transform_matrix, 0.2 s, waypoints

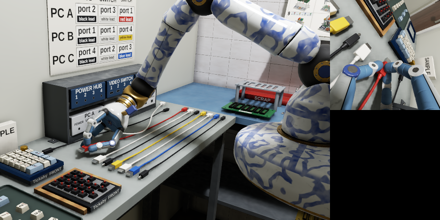R 548 282 31, 4 88 -47, 88 20 43, 7, tips 0 -13 146, 7 4 141, -9 10 146. Base. Camera -35 862 383, 50 -82 -29, -84 -54 6
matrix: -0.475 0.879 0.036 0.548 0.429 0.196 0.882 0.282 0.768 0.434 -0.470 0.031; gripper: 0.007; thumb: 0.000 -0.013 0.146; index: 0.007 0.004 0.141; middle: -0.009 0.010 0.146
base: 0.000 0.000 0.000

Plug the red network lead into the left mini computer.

matrix: -0.382 0.904 0.192 0.543 0.505 0.030 0.862 0.275 0.773 0.427 -0.468 0.044; gripper: 0.000; thumb: 0.000 0.002 0.138; index: -0.002 -0.001 0.135; middle: 0.009 -0.006 0.132
